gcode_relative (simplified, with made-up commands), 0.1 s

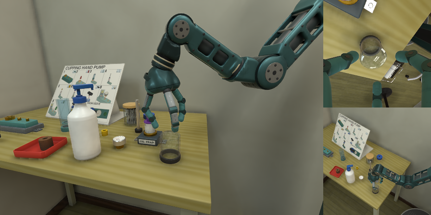R 493 246 114, -20 -2 -98, -98 -9 20, 74, tips 0 -45 152, 39 23 152, -39 23 152. Base. Camera 354 629 261, 38 -89 -24, -92 -39 -2

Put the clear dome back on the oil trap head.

G91 G1 X0.0 Y0.1 Z-7.6 A0.0 B0.0 C0.0 S68.8
M100 (index) 2.9 0.9 0.0
M100 (middle) -3.8 1.9 0.0
